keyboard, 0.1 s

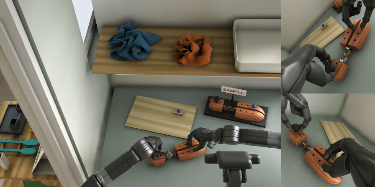R 110 1525 925, -39 91 -13, -63 -16 76, 12, tips 15 33 124, 24 61 125, 6 61 125, -10 40 66, -21 39 60. L -57 1504 885, 0 100 0, -30 0 -95, 26, tips 15 -27 124, 24 -68 125, 6 -68 125, -10 -40 60, -21 -40 54. Base. Camera 1580, -6 77 63, 100 8 0

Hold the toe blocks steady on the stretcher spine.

R> z8 L> q11 x1
